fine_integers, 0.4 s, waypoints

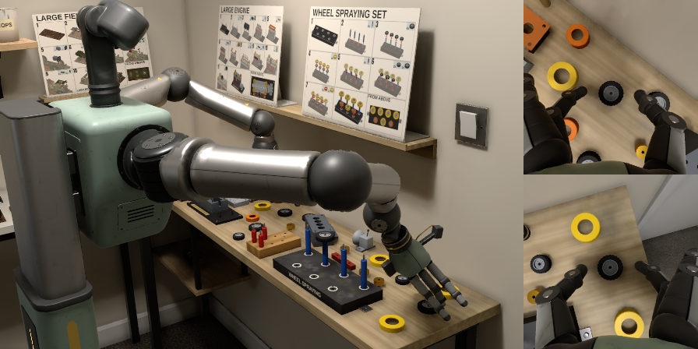R 575 -434 46, 48 -15 -87, -26 -97 2, 71, tips 0 -45 145, 23 102 130, 0 44 147, -23 101 131. L 673 240 49, 43 25 -87, 49 -87 -1, 71, tips 0 45 145, 23 -103 129, 0 -43 147, -23 -103 129. Base. Camera -371 -1229 718, 52 80 -31, 83 -56 -5
57506,-43353,4605,29286,-3798,7765,7126,0,-4504,14503,2303,10157,13018,0,4392,14675,-2303,10055,13105,67283,23991,4852,-28124,-7379,-7471,7080,0,4512,14503,2303,-10252,12890,0,-4339,14676,-2303,-10251,12918,0,0,0

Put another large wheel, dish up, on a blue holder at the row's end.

57490,-43384,4590,29291,-3801,7768,7205,0,-4537,14500,2303,10310,12952,0,4430,14675,-2303,10328,12837,67288,24091,4121,-28031,-7478,-7531,7159,0,4601,14500,2303,-10219,12903,0,-4373,14678,-2303,-10213,12903,-10,1,0
